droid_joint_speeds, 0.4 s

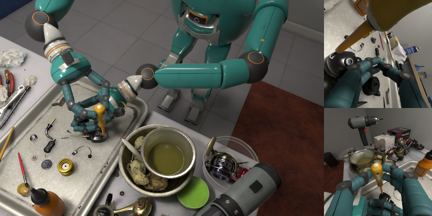R joints 147 42 -139 44 -145 -53 6, 784 -21 896, 32 85 -42, 92 -38 -8, 16, tips 0 -18 145, 12 15 145, -12 16 146. L joints 116 35 -75 70 -155 35 35, 796 -94 782, 81 -46 -35, 1 -60 80, 0, tips 0 7 145, 12 -1 145, -12 -1 146. Torso joints 231. Camera 1026 223 1375, -55 -20 -81, -46 88 9

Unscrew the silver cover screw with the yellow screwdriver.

[0.16, 0.09, -0.03, 0.32, 0.03, 0.31, 0.03, 0.99, 0.000, 0.000, 0.000, 0.000, 0.000, 0.000, 0.000, 0.000, 0.000, 0.00, 0.00, 0.00, 0.01, -0.01, 0.01, 0.00, 1.00, 0.000, 0.000, 0.000, 0.000, 0.000, 0.000, 0.000, 0.000, 0.000, 0.000]
